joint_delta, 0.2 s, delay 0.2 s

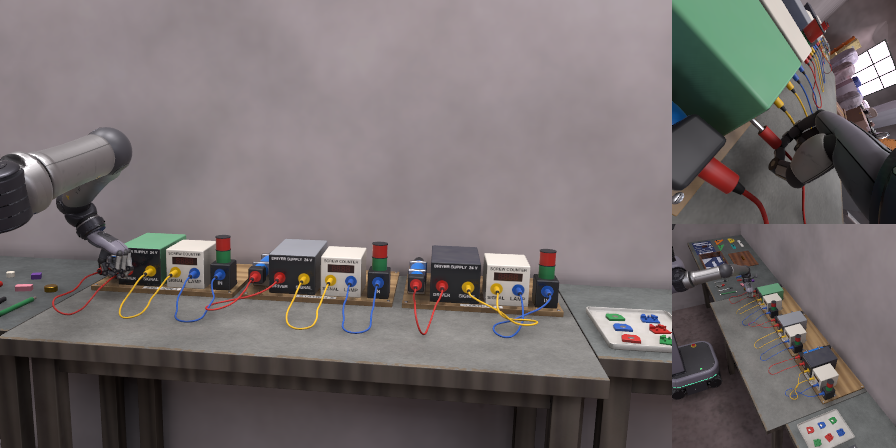R joints 104 16 51 77 95 93 -32, 528 -128 43, -4 0 -100, -8 -100 0, 0, tips 15 31 90, 16 44 92, 6 38 52, -8 36 47. Torso joints 709. Base. Camera -898 -839 469, 97 14 -19, 15 -99 1

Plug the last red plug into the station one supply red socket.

R487482501450500500471500t502515492i503485490m500500500r500500500 B500500500
